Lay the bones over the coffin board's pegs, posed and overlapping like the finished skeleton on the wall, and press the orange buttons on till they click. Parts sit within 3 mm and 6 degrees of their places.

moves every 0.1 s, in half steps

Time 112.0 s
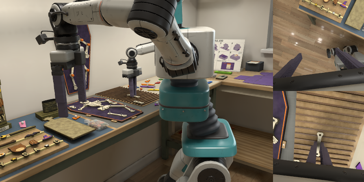C516 R491612642501600500566500576012e564529648 L452559436500600500517500598128e509493387

hold
R500500500
hold
R500498500
R500486500
R499472498501498502500
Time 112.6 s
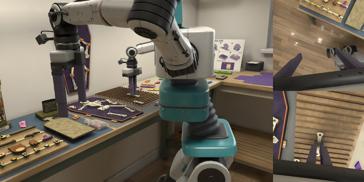C516 R491610642500600500565500576012e564529648 L452559436500600500517500598128e509493387

R495460491500488500500
R492458480500476500500
R479472459500450500500
R468490440499426498500
R461498430499412498500
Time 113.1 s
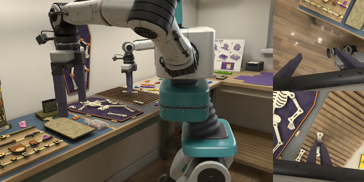C516 R486603632501600500526500597012e560530648 L452559436500600500517500598128e509493387

R461500426500406500500e445514502
R462500423498404501500
R459500422498404501500
R459502422500404500500
R459500422500404500500
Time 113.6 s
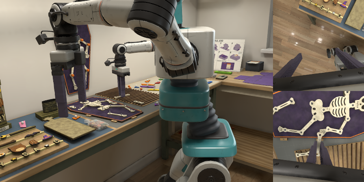C516 R475603610500600500439500579012e542535647 L452559436500600500517500598128e509493387

R459500422498402501500
R460500424498402501500e426510476
R462502423501404502500e427504473
R461502421499404503500
R459506422498404501500
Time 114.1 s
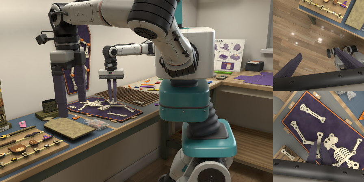C516 R464603589500600500400500499012e522539640 L452559436500600500517500598128e509493387

R461510426500406500500
R467514436500418500500
R474514450498436501500
R484512470498460501500
R493508488501482502500
